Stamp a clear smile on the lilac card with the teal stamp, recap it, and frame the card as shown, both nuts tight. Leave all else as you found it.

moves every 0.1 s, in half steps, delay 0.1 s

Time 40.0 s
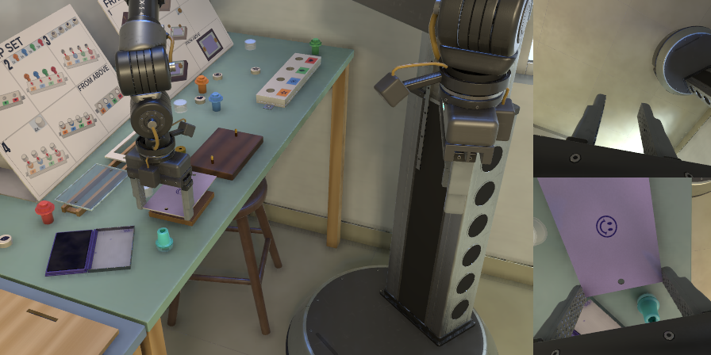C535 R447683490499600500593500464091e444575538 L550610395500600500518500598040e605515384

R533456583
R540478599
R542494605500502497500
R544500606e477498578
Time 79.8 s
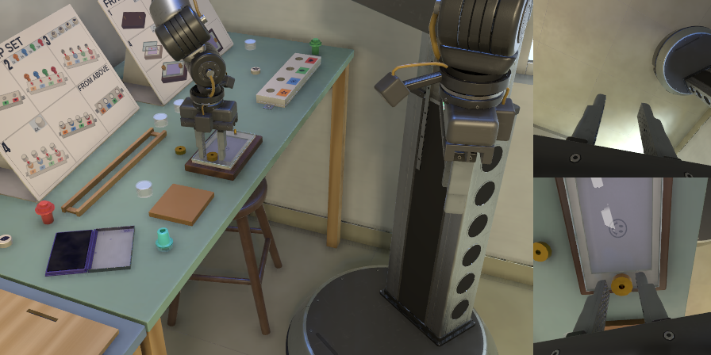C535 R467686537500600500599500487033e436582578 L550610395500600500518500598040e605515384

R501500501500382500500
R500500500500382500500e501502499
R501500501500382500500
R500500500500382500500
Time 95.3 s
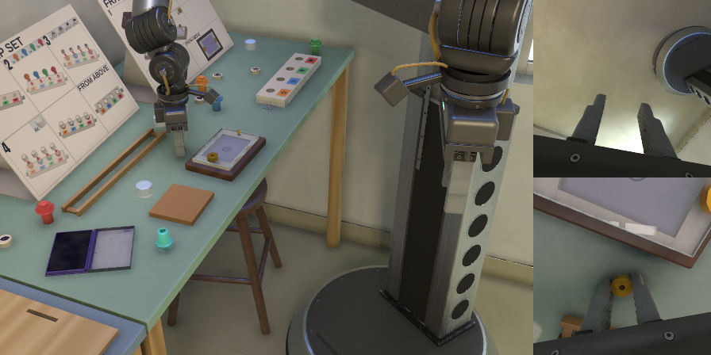C535 R446693556500600500514500401023e440585604 L550610395500600500518500598040e605515384

R510440502500438500500
R525442507500416500500
R543452512501406499500
R557466515501400499500e494476505
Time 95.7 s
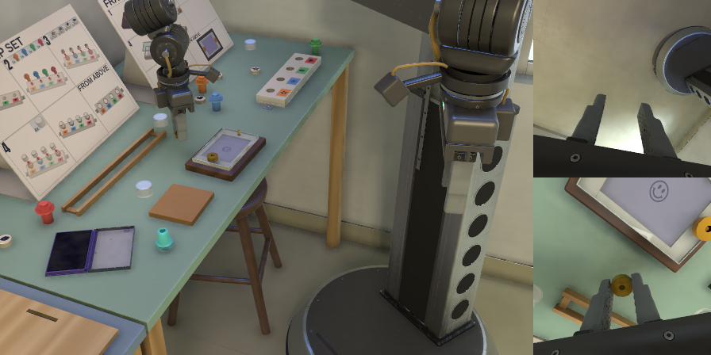C535 R448682556500600500546500411023e438578606 L550610395500600500518500598040e605515384

R564476517501394499500e496486501
R569484518500388500500e499494499
R569488518500384500500e499502499
R569490518499382499500e502506493
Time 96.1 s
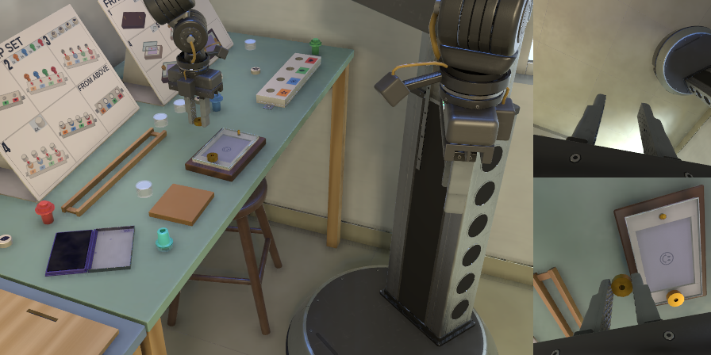C535 R460677559500600500593500462023e438575607 L550610395500600500518500598040e605515384

R567490517501382499500e496510487
R564492517501386499500e498514483
R557496515500388500500e499516482
R543502512500396500500
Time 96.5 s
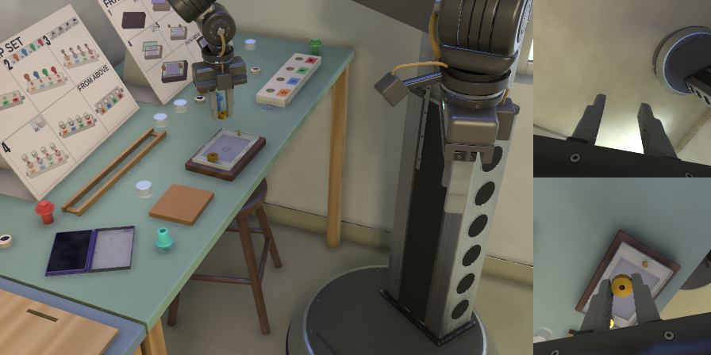C535 R473675562500600500592500539023e437577605 L550610395500600500518500598040e605515384

R532508508500402500500
R518512505501408499500
R508512503500414497500
R500508500499446499500
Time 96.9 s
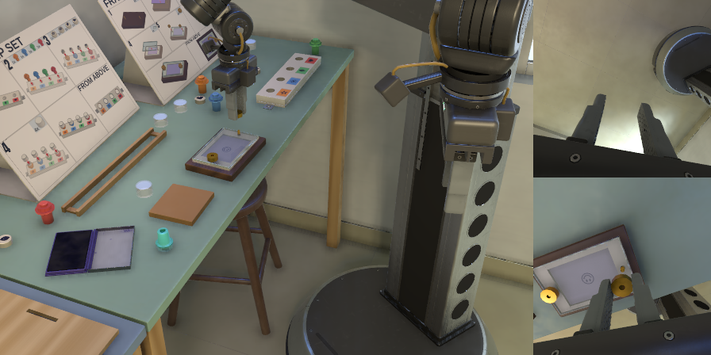C535 R480676564500600500548500588023e438581602 L550610395500600500518500598040e605515384

R500504500500476500500
hold
hold
hold
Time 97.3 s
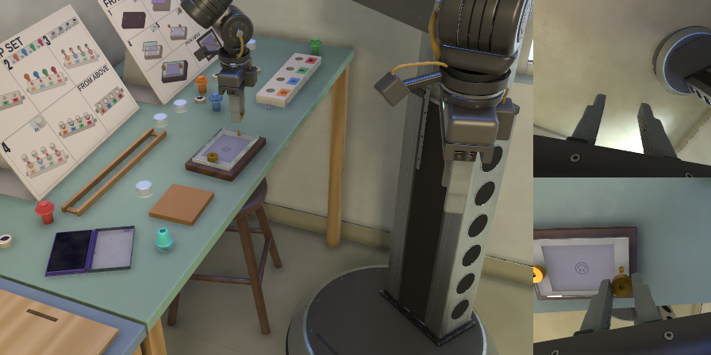C535 R480677564500600500525500597023e438582603 L550610395500600500518500598040e605515384

R500514500
R500528500
R500536500
R500534500
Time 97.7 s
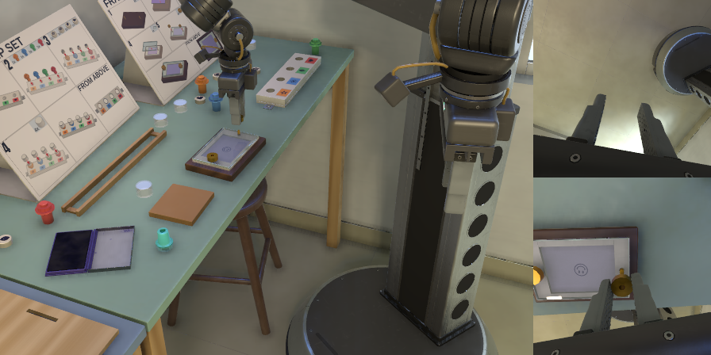C535 R480679564500600501525499597023e439584603 L550610395500600500518500598040e605515384

R500528500
R500520500
R500514500
R500510500
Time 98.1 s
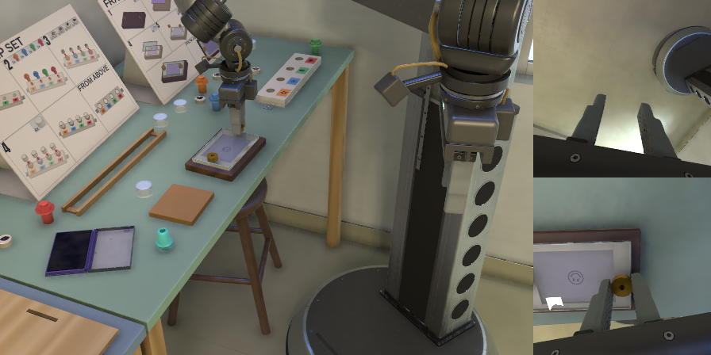C535 R480685564500600501525499597023e441587604 L550610395500600500518500598040e605515384

R500506500499500501500
hold
hold
hold
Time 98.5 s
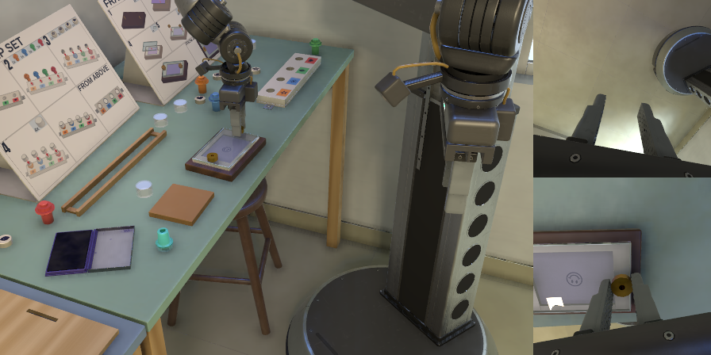C535 R480686564500600500525500597023e441588605 L551610395500600500518500598040e605515384

R500504500500544500500e499500499
R500504500500588500500
R500504500500616500500
R500504500500618500500
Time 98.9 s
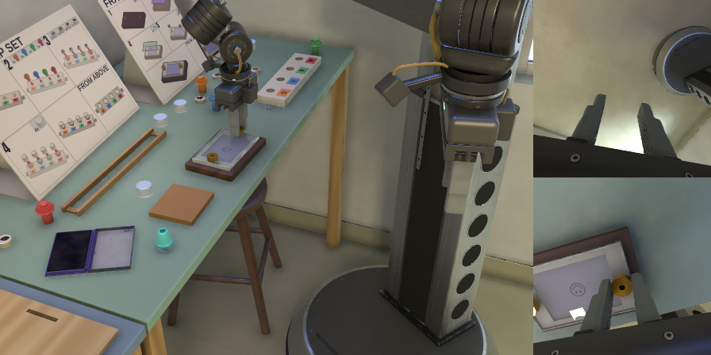C535 R480686564500600500557500582023e441588605 L551610395500600500518500598040e605515384

R500504500500618500500e504506504
R500504500500620500500
R500504500500620500500
R500504500500620500500e503504503
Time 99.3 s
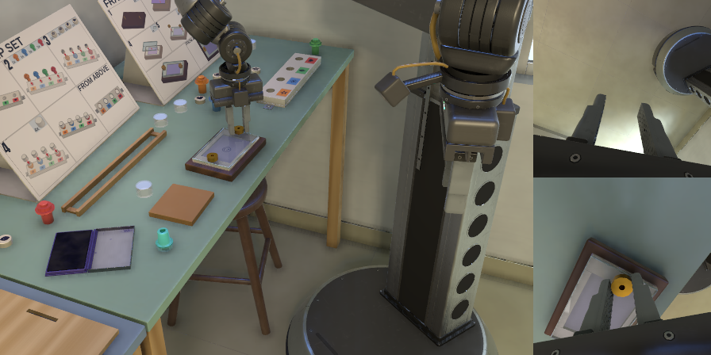C535 R480686564500600500598500519023e442589606 L551610395500600500518500598040e605515384

R500504500500620500500
R500504500500620500500
R500504500500620500500
R501504501500620500500
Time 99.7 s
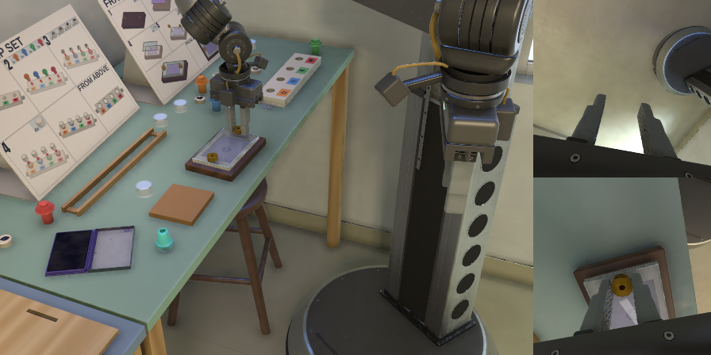C535 R480686564500600500583500444023e442589607 L550610395500600500518500598040e605515384

R501504501500620500500e503504500
R501504501501620499500
R500504500501620499500
R500504500500620500500
